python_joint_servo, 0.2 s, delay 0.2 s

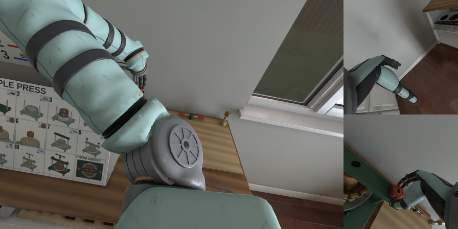R joints 132 41 114 117 -79 -32 -38, 226 -655 1007, 0 0 -100, -9 -100 0, 43, tips 13 12 104, 18 67 105, 3 67 105. L joints -15 92 49 125 115 -93 62, 394 397 1073, 0 0 -100, -100 0 0, 81, tips 13 10 103, 18 -89 104, 3 -89 105. Torso joints 210. Base. Head -85 38. Camera 85 -85 1345, -3 -79 -62, -98 -9 16
right.servo_j([2.301, 0.720, 1.996, 2.039, -1.371, -0.557, -0.655])
right.gripper.move(0.043)
right.move_thumb(0.013, 0.012, 0.104)
right.move_index(0.018, 0.067, 0.105)
right.move_middle(0.003, 0.067, 0.105)
left.servo_j([-0.269, 1.601, 0.860, 2.185, 2.002, -1.621, 1.076])
left.gripper.move(0.081)
left.move_thumb(0.013, 0.010, 0.103)
left.move_index(0.018, -0.089, 0.104)
left.move_middle(0.003, -0.089, 0.105)
torso.move(0.210)
base.move(0.000, 0.000, 0.000)
head.move(-1.483, 0.663)

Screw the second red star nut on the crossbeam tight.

right.servo_j([2.416, 0.947, 1.892, 1.996, -1.035, -1.086, -1.520])
right.move_index(0.018, 0.068, 0.105)
head.move(-1.482, 0.663)
